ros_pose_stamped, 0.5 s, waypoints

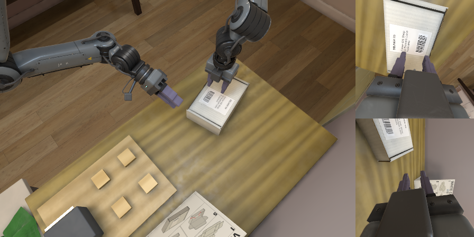R 312 -160 164, 86 -1 -50, 50 -1 87, 30. L 391 -7 126, 0 -5 -100, -100 2 0, 45. Base. Camera 525 -438 814, -25 33 -91, 84 53 -4
right_pose: {position: {x: 0.3120, y: -0.1596, z: 0.1637}, orientation: {x: 0.619, y: 0.607, z: 0.351, w: 0.355}}
right_gripper: {position: 0.0298}
left_pose: {position: {x: 0.3911, y: -0.0071, z: 0.1260}, orientation: {x: 0.700, y: -0.713, z: 0.019, w: 0.018}}
left_gripper: {position: 0.0449}
base: {forward: 0.0000, left: 0.0000, turn_left: 0.000}

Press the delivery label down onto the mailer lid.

right_pose: {position: {x: 0.3079, y: -0.1802, z: 0.1748}, orientation: {x: 0.621, y: 0.604, z: 0.350, w: 0.356}}
right_gripper: {position: 0.0940}
left_pose: {position: {x: 0.3930, y: 0.0805, z: 0.1704}, orientation: {x: 0.696, y: -0.708, z: 0.081, w: 0.085}}
left_gripper: {position: 0.0940}
base: {forward: -0.0001, left: 0.0001, turn_left: 0.000}
